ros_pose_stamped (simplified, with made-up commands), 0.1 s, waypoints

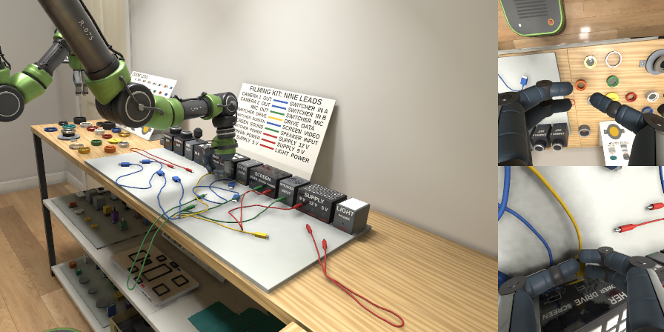R 612 -100 32, -3 43 -90, -8 90 43, 2, tips 0 -11 128, 12 6 130, -12 11 131. L 371 370 230, 0 0 -100, 18 98 0, 20, tips 0 19 130, 12 -18 131, -12 -18 131. Base. Camera -92 -966 447, 67 66 -33, 72 -69 7
right_pose: {position: {x: 0.6125, y: -0.1000, z: 0.0316}, orientation: {x: 0.042, y: -0.974, z: -0.221, w: 0.006}}
right_gripper: {position: 0.0017}
right_thumb: {thumb_x: 0.0000, thumb_y: -0.0105, thumb_z: 0.1278}
right_index: {index_x: 0.0115, index_y: 0.0055, index_z: 0.1296}
right_middle: {middle_x: -0.0115, middle_y: 0.0111, middle_z: 0.1313}
left_pose: {position: {x: 0.3708, y: 0.3699, z: 0.2297}, orientation: {x: -0.089, y: -0.996, z: 0.001, w: 0.002}}
left_gripper: {position: 0.0204}
left_thumb: {thumb_x: 0.0000, thumb_y: 0.0195, thumb_z: 0.1296}
left_index: {index_x: 0.0115, index_y: -0.0181, index_z: 0.1306}
left_middle: {middle_x: -0.0115, middle_y: -0.0181, middle_z: 0.1306}
base: {forward: 0.0000, left: 0.0000, turn_left: 0.000}

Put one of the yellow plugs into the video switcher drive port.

right_pose: {position: {x: 0.6256, y: -0.0998, z: 0.0321}, orientation: {x: 0.039, y: -0.967, z: -0.251, w: 0.009}}
right_gripper: {position: 0.0000}
right_thumb: {thumb_x: 0.0000, thumb_y: -0.0061, thumb_z: 0.1253}
right_index: {index_x: 0.0115, index_y: 0.0057, index_z: 0.1292}
right_middle: {middle_x: -0.0115, middle_y: 0.0030, middle_z: 0.1263}
left_pose: {position: {x: 0.3710, y: 0.3699, z: 0.2296}, orientation: {x: -0.089, y: -0.996, z: 0.001, w: 0.002}}
left_gripper: {position: 0.0207}
left_thumb: {thumb_x: 0.0000, thumb_y: 0.0196, thumb_z: 0.1291}
left_index: {index_x: 0.0115, index_y: -0.0182, index_z: 0.1301}
left_middle: {middle_x: -0.0115, middle_y: -0.0182, middle_z: 0.1301}
base: {forward: -0.0001, left: 0.0005, turn_left: 0.000}
